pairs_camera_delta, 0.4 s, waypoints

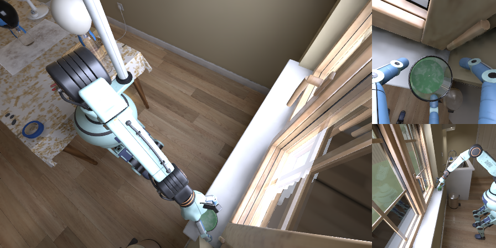R 69 339 642, 44 72 54, -72 64 -28, 101, tips 0 -59 146, 51 29 146, -50 29 147. Camera 1706, -6 -46 -88

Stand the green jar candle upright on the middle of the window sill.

position x=+3 y=+15 z=+26 rotation rx=+0.4 ry=+0.0 rz=-0.9 grip=+1 thumb thumb_x=+0 thumb_y=+0 thumb_z=+0 index index_x=+1 index_y=+1 index_z=+0 middle middle_x=+0 middle_y=+0 middle_z=+0
